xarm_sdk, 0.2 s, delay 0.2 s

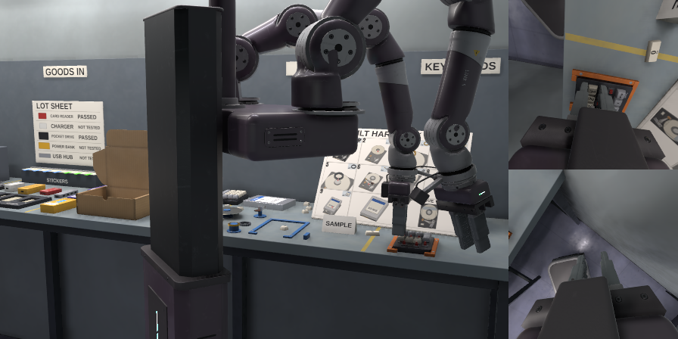R 339 -287 948, 30 -10 -95, -3 -100 9, 28. L 410 -3 898, -1 1 -100, 76 65 0, 21. Base. Camera -491 -983 1245, 45 88 -15, 89 -46 0
right.set_servo_cartesian([338.9, -287.4, 947.9, 174.3, -17.4, 0.1])
right.set_gripper_position(253)
left.set_servo_cartesian([410.4, -2.6, 897.6, -179.8, -0.8, 130.4])
left.set_gripper_position(191)
base.move(0.0, 0.0, 0.0)

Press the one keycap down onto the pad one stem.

left.set_servo_cartesian([410.3, -2.1, 899.6, -179.8, -1.0, 130.4])
left.set_gripper_position(1)
